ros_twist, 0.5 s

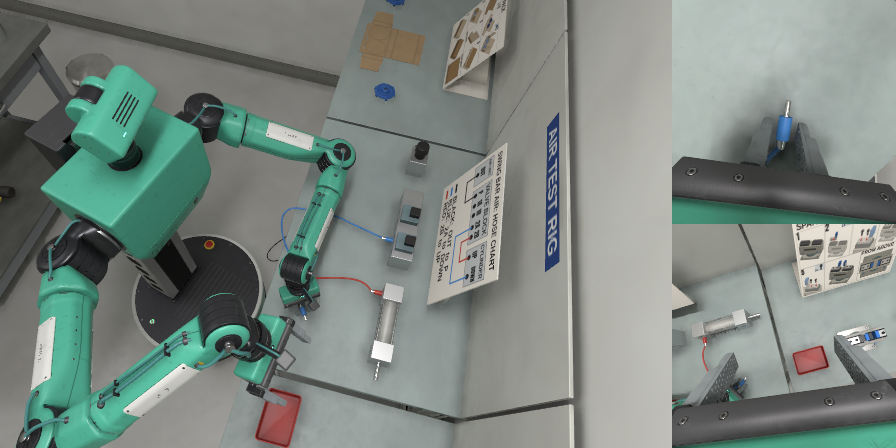R 640 -229 1322, 53 7 -85, 13 -99 0, 110. L 538 -4 864, 22 -19 -96, -66 -75 0, 27. Base. Camera 720 -339 2177, -16 44 -89, 88 46 7

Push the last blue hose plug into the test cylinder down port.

right_twist: {linear: {x: 0.001, y: 0.000, z: 0.000}, angular: {x: 0.00, y: 0.00, z: 0.00}}
right_gripper: {position: 0.110}
left_twist: {linear: {x: 0.001, y: 0.000, z: 0.018}, angular: {x: 0.00, y: 0.00, z: 0.02}}
left_gripper: {position: 0.000}
cmd_vel: {linear: {x: 0.000, y: 0.000}, angular: {z: 0.000}}
